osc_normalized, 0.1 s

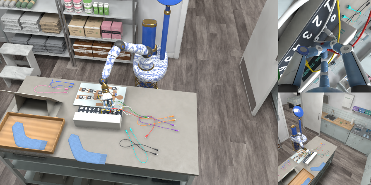R 659 -251 91, 69 30 -66, 62 22 75, 0, tips 0 -3 141, 10 0 144, -9 4 144. Base. Camera 1872 105 1796, -64 -6 -76, -11 99 1

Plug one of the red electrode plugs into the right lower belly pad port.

[-0.006, 0.000, -0.014, 0.011, 0.000, -0.014, 0.74, 0.000, 0.000, 0.000, 0.000, 0.000, 0.000, 0.000, 0.000, 0.000, 0.000, 0.000, 0.000]
